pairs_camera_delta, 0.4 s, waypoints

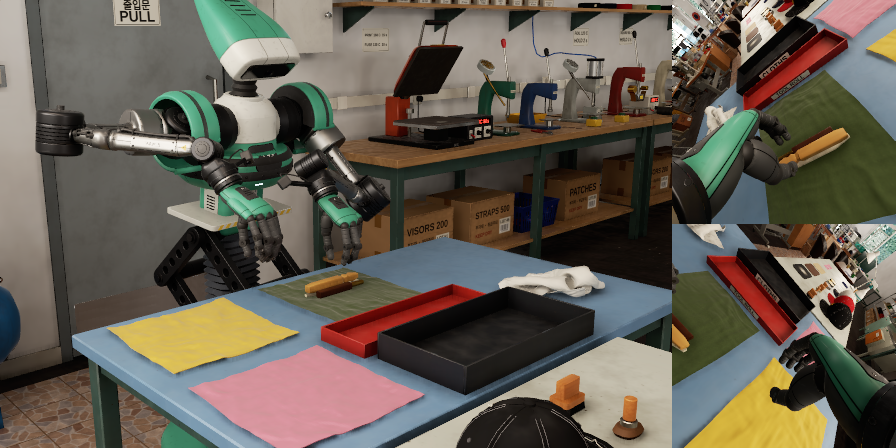R -151 55 1526, 2 97 24, 86 11 -50, 40, tips 15 20 124, 21 74 126, 4 74 126, -12 75 122, -27 77 109. L 6 73 1745, 0 97 23, -70 -16 69, 34, tips 15 -22 125, 24 -71 126, 6 -72 125, -10 -40 66, -21 -39 59. Base. Camera 555, -1 -97 -23

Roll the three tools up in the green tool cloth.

R: position x=+0 y=+1 z=+0 grip=+1 thumb thumb_x=+0 thumb_y=+0 thumb_z=+0 index index_x=+0 index_y=+0 index_z=+0 middle middle_x=+0 middle_y=+0 middle_z=+0 ring ring_x=+0 ring_y=+0 ring_z=+0 little little_x=+0 little_y=+0 little_z=+0 | L: position x=+0 y=+1 z=+0 rotation rx=+0.0 ry=+0.1 rz=+0.1 grip=+1 thumb thumb_x=+0 thumb_y=+0 thumb_z=+0 index index_x=+0 index_y=+0 index_z=+0 middle middle_x=+0 middle_y=+1 middle_z=+0 ring ring_x=+0 ring_y=+0 ring_z=+0 little little_x=-1 little_y=+0 little_z=+0
